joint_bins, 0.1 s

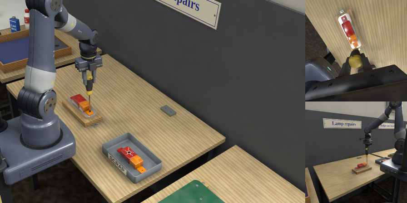R joints -25 19 108 0 53 121, 369 141 227, 0 0 -100, 99 -11 0, 31. Torso joints 589. Base. Camera -383 -1091 1136, 56 60 -57, 76 -64 8

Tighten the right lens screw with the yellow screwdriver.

129 124 126 130 133 126 66 128 128 128 128
